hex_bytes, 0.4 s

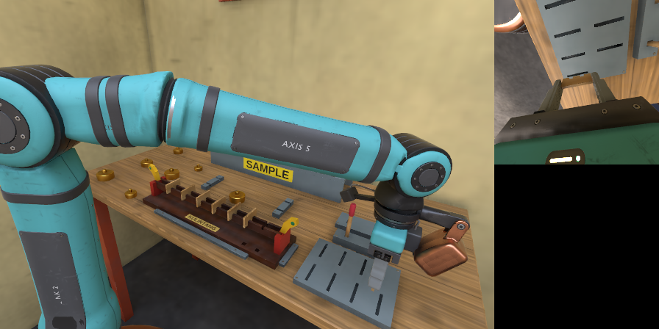R 257 387 373, 0 100 0, 56 0 83, 55. Base. Camera 479, 1 41 91, 100 -1 0

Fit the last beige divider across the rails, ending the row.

C1887E598800800800979800800800
